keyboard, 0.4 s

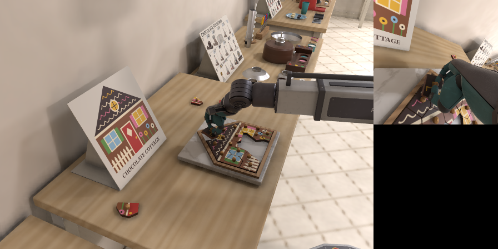R 115 656 946, -2 100 -3, -41 2 91, 0, tips 18 36 104, 19 58 104, 7 32 70, -8 28 65, -17 31 57. Base. Camera 721, 2 55 83, 100 -4 0

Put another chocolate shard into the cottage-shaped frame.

> f15 w26 e18
